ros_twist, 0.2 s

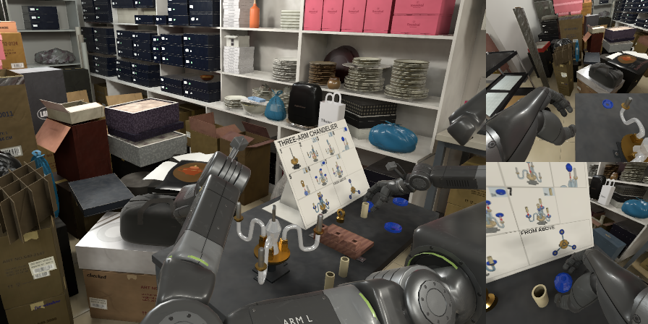R 629 -392 28, 26 45 -85, 87 -50 0, 51, tips 15 14 124, 24 80 126, 6 80 125, -10 40 66, -21 39 59. L 476 342 251, 30 -41 -86, -81 -58 0, 24, tips 15 -28 124, 24 -66 125, 6 -66 125, -10 -40 66, -22 -39 60. Base. Camera -192 635 666, 81 -47 -36, -50 -87 1

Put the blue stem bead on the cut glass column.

right_twist: {linear: {x: 0.005, y: 0.006, z: -0.013}, angular: {x: 0.00, y: 0.00, z: 0.00}}
right_gripper: {position: 0.042}
right_thumb: {thumb_x: 0.000, thumb_y: 0.010, thumb_z: 0.000}
right_index: {index_x: 0.000, index_y: -0.013, index_z: 0.000}
right_middle: {middle_x: 0.000, middle_y: -0.013, middle_z: 0.000}
right_ring: {ring_x: 0.000, ring_y: 0.000, ring_z: 0.000}
right_little: {little_x: 0.000, little_y: 0.000, little_z: 0.000}
left_twist: {linear: {x: 0.000, y: 0.000, z: 0.000}, angular: {x: 0.00, y: 0.00, z: 0.00}}
left_gripper: {position: 0.024}
left_thumb: {thumb_x: 0.000, thumb_y: 0.000, thumb_z: 0.000}
left_index: {index_x: 0.000, index_y: 0.000, index_z: 0.000}
left_middle: {middle_x: 0.000, middle_y: 0.000, middle_z: 0.000}
left_ring: {ring_x: 0.000, ring_y: 0.000, ring_z: 0.000}
left_little: {little_x: 0.000, little_y: 0.000, little_z: 0.000}
cmd_vel: {linear: {x: 0.000, y: 0.000}, angular: {z: 0.00}}
